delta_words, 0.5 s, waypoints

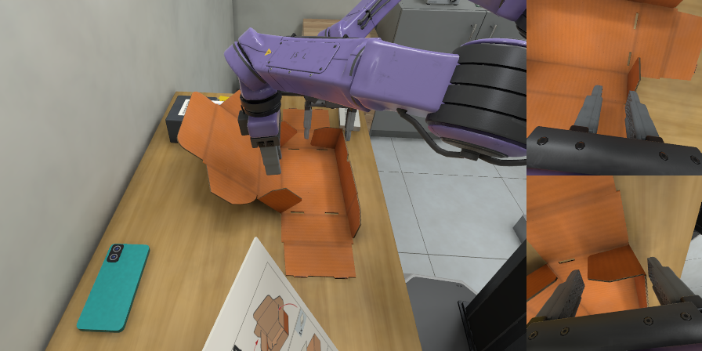R 159 509 689, -2 97 -26, 100 0 -9, 88. L 22 445 512, 17 99 -1, -6 0 -100, 34. Base. Camera 566, 0 69 73, 100 0 0

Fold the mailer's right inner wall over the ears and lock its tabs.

R left 1 up 33 away 69 tipnear 4 cw 21 tipright 5 close 66 L left 9 up 2 near 3 cw 2 tipright 2 B500500500
